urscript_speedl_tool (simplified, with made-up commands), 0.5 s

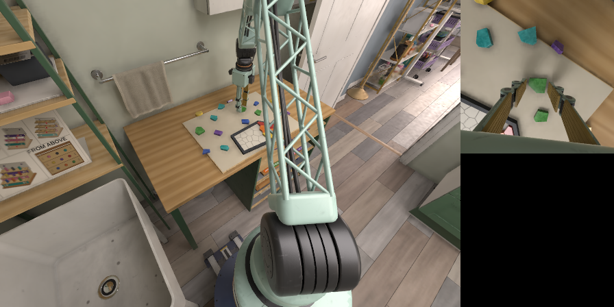R 72 733 985, 0 100 0, 51 0 86, 62. Base. Camera 784, 0 77 63, 100 0 0

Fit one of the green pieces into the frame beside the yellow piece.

speedl(in_tool([0.000, -0.001, 0.012, 0.00, 0.00, 0.00]), a=5)
rq_move(203)
set_base([0.000, 0.000, 0.000])
